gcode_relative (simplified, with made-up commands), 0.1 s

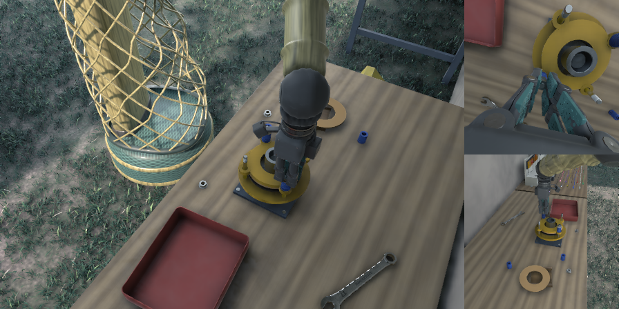R 657 -778 149, -1 0 -100, 34 94 0, 13. Camera 627 -1288 815, -12 63 -77, 98 18 0

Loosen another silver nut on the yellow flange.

G91 G1 X0.0 Y0.0 Z0.0 A0.1 B-0.4 C11.0 S0.0
